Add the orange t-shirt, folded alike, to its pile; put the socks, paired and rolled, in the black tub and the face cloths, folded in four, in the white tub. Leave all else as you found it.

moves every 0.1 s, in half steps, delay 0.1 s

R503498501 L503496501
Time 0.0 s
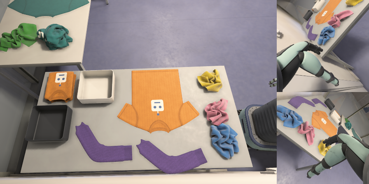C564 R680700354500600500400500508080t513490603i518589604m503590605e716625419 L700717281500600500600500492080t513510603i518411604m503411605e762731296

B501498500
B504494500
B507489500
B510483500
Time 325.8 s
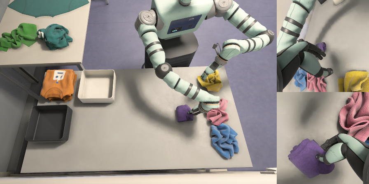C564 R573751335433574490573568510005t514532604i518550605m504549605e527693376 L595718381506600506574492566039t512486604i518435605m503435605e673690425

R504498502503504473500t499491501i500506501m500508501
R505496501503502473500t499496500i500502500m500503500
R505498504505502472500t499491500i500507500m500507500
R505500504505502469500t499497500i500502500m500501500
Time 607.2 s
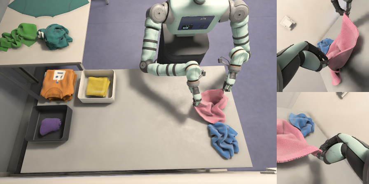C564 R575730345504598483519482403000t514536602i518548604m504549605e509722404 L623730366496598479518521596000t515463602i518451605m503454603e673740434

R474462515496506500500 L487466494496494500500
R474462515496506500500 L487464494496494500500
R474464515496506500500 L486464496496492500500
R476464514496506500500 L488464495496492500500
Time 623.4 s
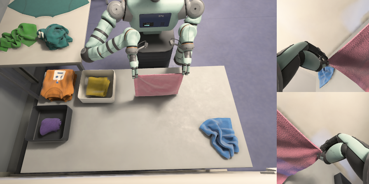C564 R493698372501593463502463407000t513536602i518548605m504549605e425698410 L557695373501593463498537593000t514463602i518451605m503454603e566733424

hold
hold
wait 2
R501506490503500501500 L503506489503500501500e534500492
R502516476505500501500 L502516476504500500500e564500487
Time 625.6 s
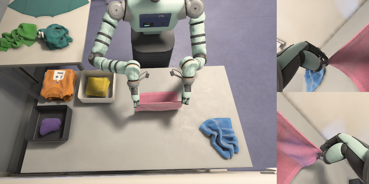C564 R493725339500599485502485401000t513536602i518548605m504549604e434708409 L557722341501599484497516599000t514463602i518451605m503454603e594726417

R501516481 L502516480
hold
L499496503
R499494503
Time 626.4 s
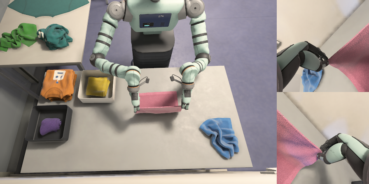C564 R493727336500599486502486401000t513536602i518548605m504549604e435709408 L557724338501599486498514599000t514463602i518451605m503454603e601721415

Le560438484
Le553436484
Le532454488
hold
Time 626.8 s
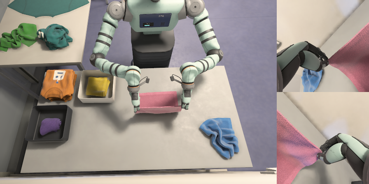C564 R493727336500599486502486401000t513536602i518548605m504549604e435709408 L558724338501599486498514599000t514463602i518451605m503454603e612709412

hold
hold
hold
R502496503e490474494
Re477446488
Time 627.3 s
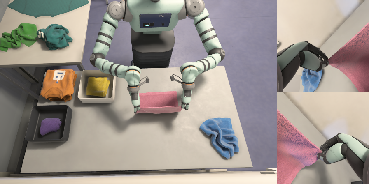C564 R494727336500599486502486401000t513536602i518548605m504549604e434706408 L557724338500599486498514599000t514463602i518451605m503454603e612709412

Re476434486
Re481434488
Re488438491
R498496501
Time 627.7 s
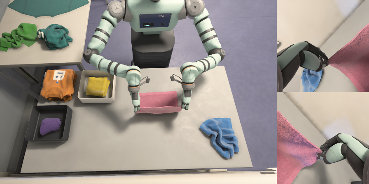C564 R494727336500599486502486401000t513536602i518548605m504549604e429692405 L557724338500599486498514599000t514463602i518451605m503454603e612709412

hold
hold
hold
hold
R501500513497500499500 L501500513497500499500
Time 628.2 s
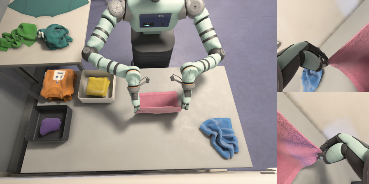C564 R493727336500599486502486401000t513536602i518548605m504549604e429691405 L557724338500599486498514599000t514463602i518451605m503454603e612709412

R501502525495500499500 L500504523494500501500
R498504529495500499500 L498508529494498501500
R497504527493500500500e486504508 L498508529493498500500
R499506526493500500500 L499508526493500500500
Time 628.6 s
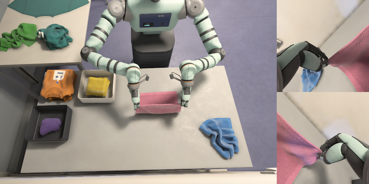C564 R493728341501598482502482402000t513536602i518548605m504549604e427693407 L557726342500598482497518598000t514463602i518451605m503454603e614711414

R499508526496500500500 L499510526495500499500
R499508526496500500500 L499510526495500499500
R500508528493500500500 L500510528493500500500
R499510531490500499500 L498510529491500501500
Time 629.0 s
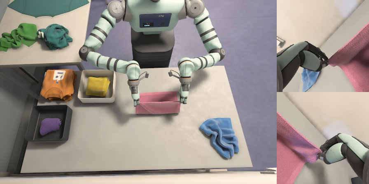C564 R493731347501597477502477403000t513536602i518548605m504549604e423695410 L557729348501597476497524597000t514463602i518451605m503454603e617716419

R499510531490500499500 L498512529491500501500
R498512529489500501500 L500514528491500501500
R500514528489500501500 L501514530488500500500
R500516528488500500500 L499514531488500500500i499510497
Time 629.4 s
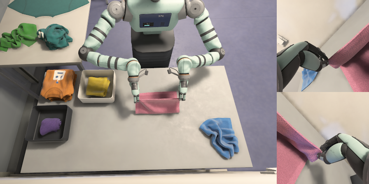C564 R493734352501595469502469405000t513536602i518548605m504549604e421699413 L557733354501595468497532595000t514463602i518451605m503454603e619720424

R498516529488500500500 L498516529488500500500
R498516529488500500500 L498516529488500500500e512512521
R500516528488500500500 L500516528488500500500i499510496
R502518527490500499500 L499518526490500499500m500501500
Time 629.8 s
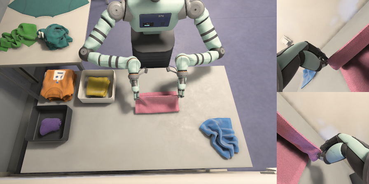C564 R493738358501592460502460408000t513536602i518548605m504549604e419705416 L557737360501592460497540592000t512460601i518453605m503454603e622724429

R502520527490500499500e497518511 L499520526490500499500
R498520524491500501500 L501520525491500501500
R498522524491500501500 L501522525493500500500t503494498
R501522525491500501500 L500522523493500500500
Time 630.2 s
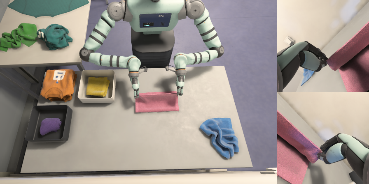C564 R493743363502589454502454411000t513536602i518548605m504549604e418709419 L557742365501589454497546589000t511460601i517454604m503454603e624728434

R500522523493500500500 L499520522491500501500
R499512514495500499500 L499512514
L500502507497500499500t504494498
R501498502
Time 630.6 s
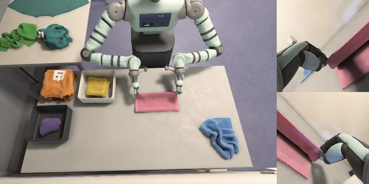C564 R493747366502587450502450413000t513536602i518548605m504549604e418713422 L556745367501587450497550587000t510460601i517455604m503454603e624730437

hold
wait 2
L500498500
R499498498
L500498500
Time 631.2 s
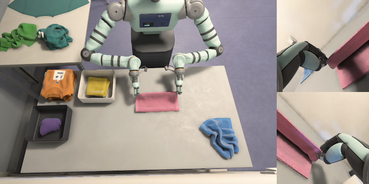C564 R493747366502587450502450413000t513536602i518548605m504549604e418713421 L557745367501587450497550587000t510459601i517455604m503454604e624730438

hold
R499496503
Lt504494497
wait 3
R501504506 L500504507
R501508509503500501500 L501510513503500501500
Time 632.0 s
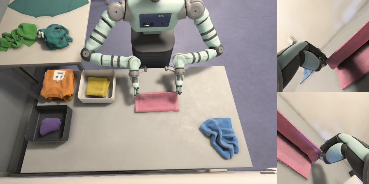C564 R493747366502587450502450413000t513536602i518548605m504549604e418713422 L557745367501587450497550587000t510460601i517455604m503454604e624730438

R500510512 L502514515
R501510511503500501500 L502514515502500499500e505498504
R501510509 L502514515503500498500
R501512509502500499500 L502514515503500501500
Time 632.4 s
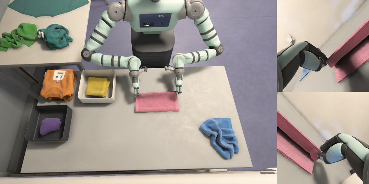C564 R493750368502588452502452412000t513536602i518548605m504549604e418715423 L557749370502588452498548588000t510460601i517455604m503454604e625730440

R501512509503500501500 L500516516503500501500
R500510512503500501500 L500514516503500501500
R500510512e502500499 L501514513503500501500
R501510509502500499500 L501514513503500501500
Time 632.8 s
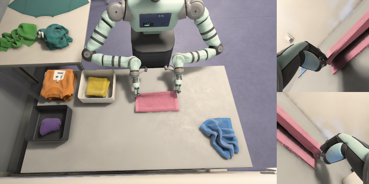C564 R493753370502589454502454411000t513536602i518548605m504549604e418716423 L557753373501589454497546589000t510460601i517455604m503454604e626732442

L501508509502500499500
hold
hold
hold
R499498503503500501500t501509497 L501496502t504494498
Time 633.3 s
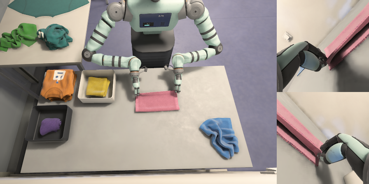C564 R493754370502589455502455411000t513536602i518548605m504549604e418716423 L557755374501589455498545589000t510460601i517455604m503453604e626732443

Ri500492497 L501496502503500501500t504499500i500503499m501500500
R500496504t500505498i500495498m500498499 L502496503t502508503i500496501m500497501
R500494504502500499500t500496501i500500499m500501500 Lt502513504i500492502m500496502
R499494505t499489502i500506501m500505501 L500496504502500499500t502516503i500490501m500493501
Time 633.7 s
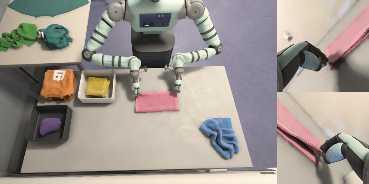C564 R493754371502590456502456410001t514536602i518548605m504549605e418716423 L557755375501590456497544590000t511462602i517454604m504452604e626732443

R497494506503500501500t499490502i500504501m500503501 L501494506t501508502i500495501m500497501
R498494508503500501500t499486502i500510501m500508501 L503494505503500501500t500509500i500493500m500493500
R498494508503500501500t500495501i500503500m500502500 L503494505503500501500t500503500i500498500m500498500
R496492509504500500500t500493500i500506500m500506500 L502492508504500500500t500507500i500493500m500493500
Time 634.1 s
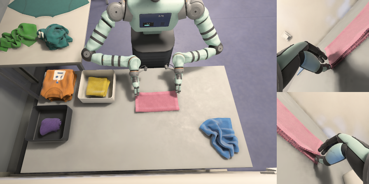C564 R493754372502591458502458409019t513524605i518555606m504555606e418715424 L558754375501591458497542591016t513475604i517446605m503446605e626732443

R495490512507500500500t500500499i499500500m500501500 L504488511507500500500t500502500i500498500m500498500
R495486515507500500500t500495500i500505500m500506500 L507484512507500500500t500506500i500494500m500494500
R492480518507500500500t500499500i500501500m500501500 L508482514507500500500t500502500i500498500m500498500
R490478522507500500500t500494500i500506500m500505500 L510480517507500500500t500506500i500495500m500495500
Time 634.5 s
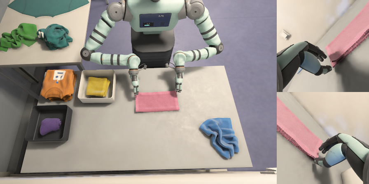C564 R492752374502592462502462408024t513521604i518558606m504558606e416714424 L559752377501592461497539592024t513479604i517442605m503442605e627732444

R491478521507500500500t500496500 L508480518506500499500e508492498
R495486515 L506486510504500500500
hold
hold
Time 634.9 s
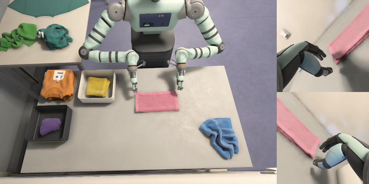C564 R490749378501594466503466406034t512516605i518563606m504563606e414713425 L560749380501594466497534594034t512484604i517437605m503437605e628730444

hold
R497480499503492501500t500499500m500501500 L503484505504500500500i500499500
R495462499504482500500i500501500e474446492 L507470508507500500500t500501500m500499500
R494456497504480500500e471436494 L510464506509500499500
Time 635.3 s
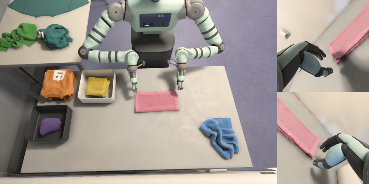C564 R489746378502595467507467406035t512515605i518564606m504563606e411707424 L561747381500595468497532595035t512485604i517437605m503437605e628730443

R493458495505480501500t500498500m500501500 L513464506509500499500t500502500i500499500m500498500
R493462495505480501500 L513464506509500499500m500499500
R494466497505478501500i500501500m500502500 L512466505509500499500i500498500m500499500
R495474496505478501500 L514466504509500499500
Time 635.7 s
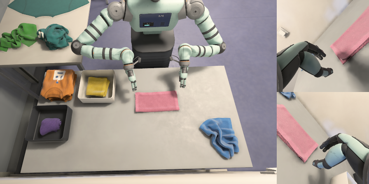C564 R488738376506596472522471407038t512514605i518564606m504564606e406695425 L564740382501597475498525597038t512486604i518436605m503435605e629728441

R496482493504480500500 L515466503509500499500
R495492496504476500500 L517468502507500500500
R495496496502470499500 L517470502507502500500
R494498494500468500500 L517470502509504499500
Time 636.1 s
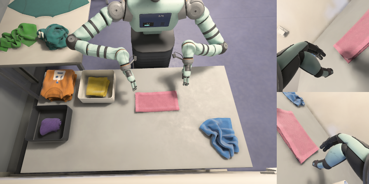C564 R487735375511597477538474411039t512514605i518565606m504566606e402688428 L567734382500598481498519598039t512486604i518434605m503435605e631724439

R495498496500468500500 L519468501508504498500
R497498495500470500500 L522470501506502499500
R496498493500470500500 L522470501507502500500
R496498493500468500500 L523470500507504500500
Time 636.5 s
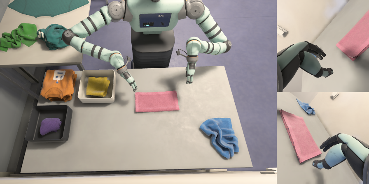C564 R486736374516597480558474423039t512514605i518565606m504566606e400683431 L571728382500599487501513599039t512486604i518434605m503435605e634718437

R497498495500468500500 L523470500507504500500
R499498494500468500500 L526472501509504499500
R499498494502468499500 L526472501509504499500
R497500495500468500500e518450478 L526472501507504500500
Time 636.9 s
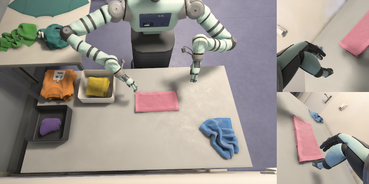C564 R486736372520597485575475439039t512514605i518565606m504566606e400675429 L577722382500600493504507600039t512486604i518434605m503435605e639711438

R495500491498468501500 L528472500506502499500
R496500489498470501500 L531472501506502499500
R499500491500468500500 L531472501507504500500
R501502495500466500500 L531474501509504499500
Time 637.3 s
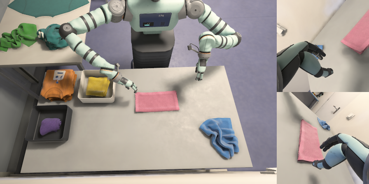C564 R485737369523597489587475458039t512514605i518565606m504566606e402674426 L583716382500600498506502600039t512486604i518434605m503435605e643705440

R499502494499468498500 L532474500508504498500
R500502493499468498500e515534482 L534474499506504499500
R499504491500468500500 L534476499507502500500
R499504491500468500500 L536476498509502499500
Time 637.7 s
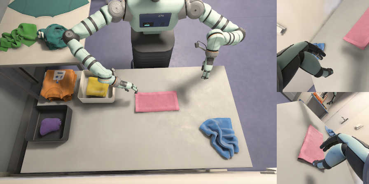C564 R485738367526597495595474481039t512514605i518565606m504566606e405682423 L590711382501600504509496599039t512486604i518434605m503435605e647699442

R500504493499472498500 L534478499507504500500e507488505
R500502496499484498500 L520486502e501500502
R500500500500494500500 L506494503502500499500
R499496503
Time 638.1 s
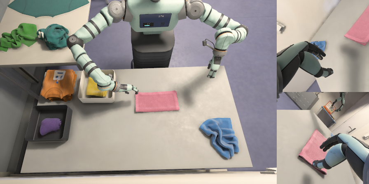C564 R485739366527596499596473497039t512514605i518565606m504566606e408686421 L596708382500600509511491599039t512486604i518434605m503435605e648698444

hold
hold
hold
hold
L498498501
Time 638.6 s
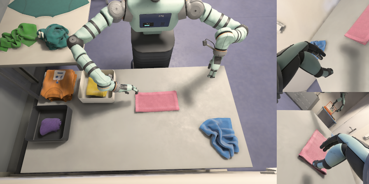C564 R485739366527596500596473498039t512514605i518565606m504566606e408686420 L596708382501600509511491599039t512486604i518434605m503435605e648697443

hold
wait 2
B504502500
B514506500
B523509500
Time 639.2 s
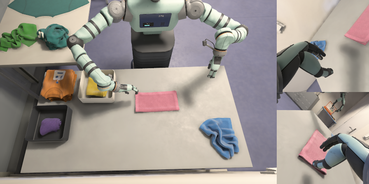C564 R485739365527596499596473498039t512514605i518565606m504566606e409686418 L596707381501600509511491599039t512486604i518434605m503435605e649697441

B523510500
B514506500
hold
hold
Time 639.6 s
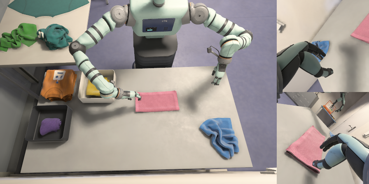C564 R490740355526596501596474497039t512514605i518565606m504566606e412686411 L601710370500599510511490599039t512486604i518434605m503435605e652697434

hold
hold
hold
hold
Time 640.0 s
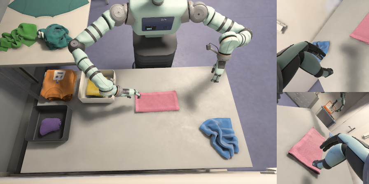C564 R488739358527596499596473498039t512514605i518565606m504566606e412686412 L599707374501600509511491599039t512486604i518434605m503435605e652697435

hold
hold
hold
R503514501500498504500
